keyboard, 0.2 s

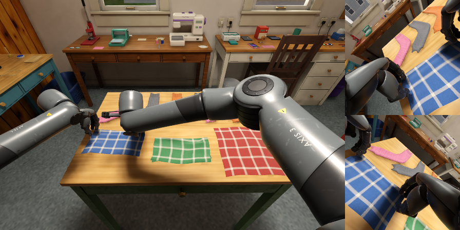R -154 511 475, 0 99 -14, -7 14 99, 26, tips 17 26 124, 25 68 125, 6 68 124, -13 40 66. L -351 513 484, -1 99 -13, -5 -13 -99, 26, tips 17 -26 124, 25 -68 125, 6 -68 124, -13 -40 67. Base. Head -5 41. Camera 687, 0 66 75, 100 0 0

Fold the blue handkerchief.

R> a2 f1 s14 i6 x1 L> d1 f2 s13 i6 x1
